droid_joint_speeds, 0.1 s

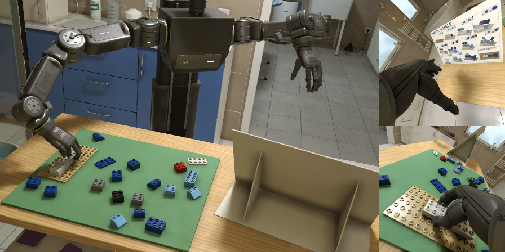R joints 87 77 -119 53 150 -77 -89, 399 -540 38, -22 17 -96, 61 79 -1, 26, tips 13 20 105, 20 57 105, 5 58 105, -9 36 47, -18 35 43. L joints 111 52 -91 109 76 -81 58, 541 191 303, 0 0 -100, -100 0 0, 81, tips 13 10 103, 18 -89 104, 3 -90 105, -11 -90 102, -24 -88 86. Torso joints 705. Base. Camera 1501 -614 742, -81 35 -47, 35 93 9

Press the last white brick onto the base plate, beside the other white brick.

[-0.23, -0.14, 0.02, -0.20, 0.18, 0.02, -0.15, 0.87, 0.000, 0.000, 0.000, 0.000, 0.000, 0.000, 0.000, 0.000, 0.000, 0.000, 0.000, 0.000, 0.000, 0.000, 0.000, 0.00, -0.03, 0.00, -0.03, 0.00, 0.00, 0.00, 0.00, 0.000, 0.000, 0.000, 0.000, 0.000, 0.000, 0.000, 0.000, 0.000, 0.000, 0.000, 0.000, 0.000, 0.000, 0.000, -0.001, 0.000, 0.000, 0.00]
